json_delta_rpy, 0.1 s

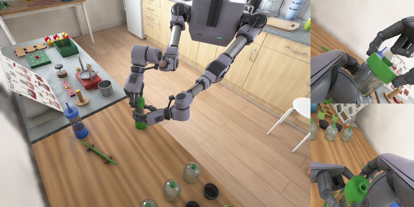R 679 -182 187, 1 1 -100, 99 15 1, 53, tips 15 13 124, 24 81 126, 5 80 126, -12 43 56, -28 40 51. L 677 -186 120, -19 -97 -17, -98 19 0, 41, tips 15 -19 124, 23 -75 126, 5 -76 125, -12 -41 58, -27 -38 53. Base. Camera 1183 151 762, -64 -31 -70, -43 90 0

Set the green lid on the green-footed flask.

{"right": {"position": {"x": 0.0, "y": -0.3, "z": -0.1}, "rotation": {"roll": -0.2, "pitch": 0.1, "yaw": -10.2}, "grip": 0.40}, "left": {"grip": 0.27}}
